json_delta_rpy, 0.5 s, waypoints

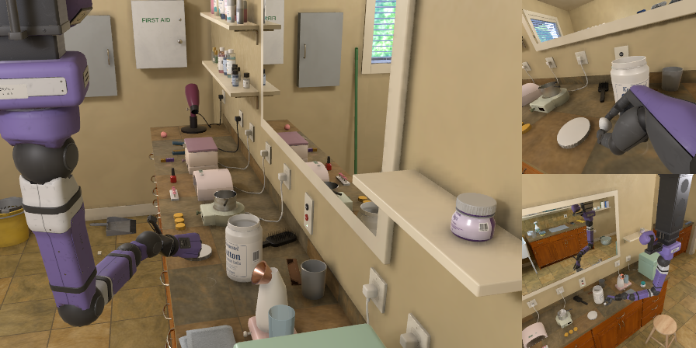R 493 -301 118, 76 -7 -64, 1 -99 11, 4, tips 17 29 122, 16 63 122, 6 33 78, -8 30 71, -17 31 63. Base. Camera -1029 -188 925, 91 -21 -35, -23 -97 0

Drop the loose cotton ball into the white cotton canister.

{"arm": {"position": {"x": -0.3, "y": -1.1, "z": 88.9}, "rotation": {"roll": 0.0, "pitch": 0.0, "yaw": -0.5}, "grip": 0.00, "thumb": {"thumb_x": 0.4, "thumb_y": 3.3, "thumb_z": -0.9}, "index": {"index_x": -0.1, "index_y": -3.7, "index_z": -0.8}, "ring": {"ring_x": -0.2, "ring_y": 0.0, "ring_z": -1.1}, "little": {"little_x": 0.1, "little_y": -0.6, "little_z": 0.2}}}
